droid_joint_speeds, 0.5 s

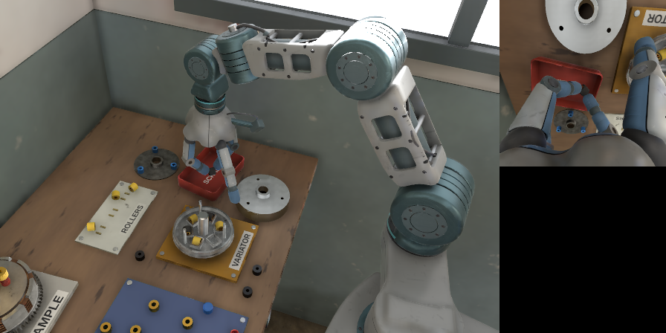R joints 72 -73 30 86 0 64 -60, 545 -147 70, 0 0 -100, 48 88 0, 11, tips 0 -16 156, 108 0 151, 0 14 156, -108 0 151. Torso joints 486. Camera 130 449 764, 34 -64 -69, -86 -52 5

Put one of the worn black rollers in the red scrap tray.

[-0.02, 0.08, 0.18, 0.00, 0.00, -0.17, 0.02, 1.00, 0.000, 0.000, 0.000, -0.009, 0.000, 0.003, 0.000, 0.000, 0.000, 0.006, 0.000, 0.003, 0.000]
